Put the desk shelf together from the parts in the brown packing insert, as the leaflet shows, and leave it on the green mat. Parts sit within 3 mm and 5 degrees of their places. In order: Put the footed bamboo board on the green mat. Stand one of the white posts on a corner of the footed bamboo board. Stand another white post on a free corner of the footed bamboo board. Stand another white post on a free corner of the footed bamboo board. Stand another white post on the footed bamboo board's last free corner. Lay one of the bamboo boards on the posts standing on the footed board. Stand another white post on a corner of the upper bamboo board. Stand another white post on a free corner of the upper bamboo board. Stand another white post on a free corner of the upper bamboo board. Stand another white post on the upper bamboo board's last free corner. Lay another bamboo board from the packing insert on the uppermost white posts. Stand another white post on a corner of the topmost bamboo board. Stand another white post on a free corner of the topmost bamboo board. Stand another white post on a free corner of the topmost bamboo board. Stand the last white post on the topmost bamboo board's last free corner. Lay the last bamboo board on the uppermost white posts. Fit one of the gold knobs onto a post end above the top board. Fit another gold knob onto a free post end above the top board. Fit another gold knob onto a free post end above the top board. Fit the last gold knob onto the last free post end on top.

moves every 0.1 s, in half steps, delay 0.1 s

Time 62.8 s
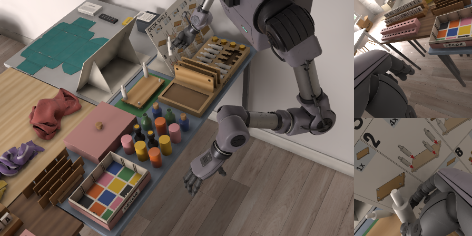C548 R462802636427539444479565573009t516530624i522563626m505546562r488543556l472540550e537694640 L498763416508600496597493524096t515512623i526395624m505394625r484394622l460398603e589737452

R423480424527538538500t503521493i498480492
R421494431526550525500t504522493i498479492
R424508445522558512500
R431516455518562499500
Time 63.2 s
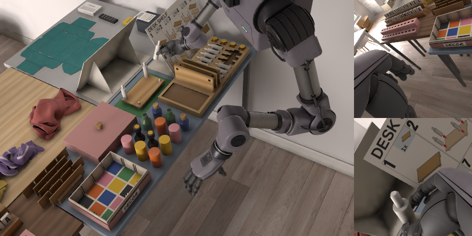C548 R445797622407525473487545589008t514531624i522563625m505546562r488543556l472540550e540712627 L498763416508600495597493524096t515512623i526395624m505394625r484394622l460398603e589737452

R450520462513562488500
R478522471509560478500
R502526476505558470500t505519494i499481493
R522526482503554465500t505521493i498479492
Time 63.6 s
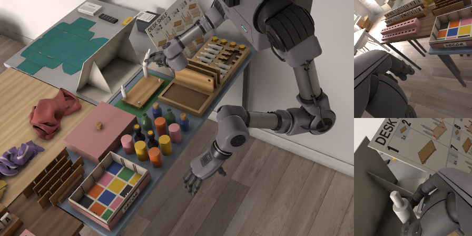C548 R435802615408533521532533589008t514531624i522563625m505546562r488543556l472540550e530731607 L498763416508600495597493524096t515512623i526395624m505394625r484394622l460398603e589737452

R532526487501552460500
R537532490500552459500
R534540493500544465500
R526550495501530475500
